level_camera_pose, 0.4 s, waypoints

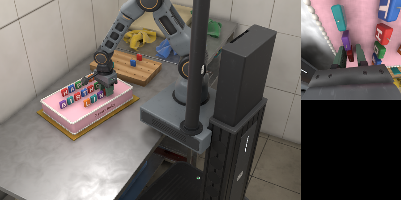R -199 993 1360, -1 100 0, -73 0 68, 28. Base. Camera 1082, 0 61 79, 100 0 0
R450748590499600500427500568028 B500500500

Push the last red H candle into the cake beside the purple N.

R450741590
